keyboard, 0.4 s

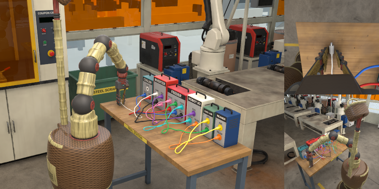R -155 936 2450, -5 100 5, 83 2 56, 27. Base. Camera 958, 0 34 94, 100 -1 0

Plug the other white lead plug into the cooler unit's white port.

> x27
